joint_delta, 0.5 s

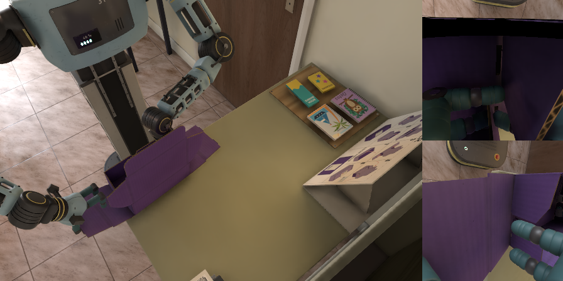R joints 65 71 -97 99 111 -53 -85, 396 -261 61, -6 51 -86, -11 85 51, 39, tips 19 -28 112, 19 27 112, -19 27 112, -19 -28 113. L joints 38 18 -80 96 32 -86 -8, 374 12 -8, 16 3 -99, -12 99 1, 0, tips 19 18 108, 19 4 100, -19 -7 108, -19 7 107. Torso joints 772. Base. Camera 901 -170 938, -47 29 -83, 59 81 -5

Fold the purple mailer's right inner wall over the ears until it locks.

R532465509611417508682499t500500500i500500500m500501500r500501500 L496499496490494513500501t500498501i500504497m500508495r500492496 B500500500
